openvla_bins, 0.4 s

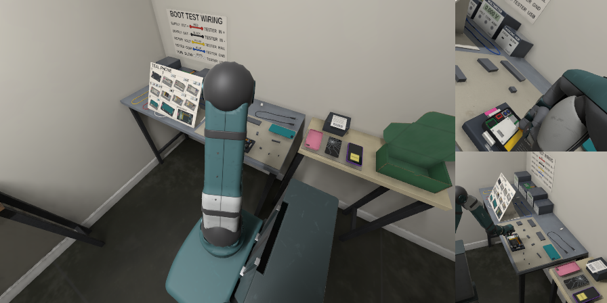R 24 -93 890, -3 33 94, 20 -92 33, 0, tips 21 44 81, 17 48 125, 6 43 74. Base. Head -59 50. Camera 1540, 0 -64 -77

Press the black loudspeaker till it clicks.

188 159 122 129 150 151 0 128 128 128 128 128 128 128 128 128 128 128 128 128 128
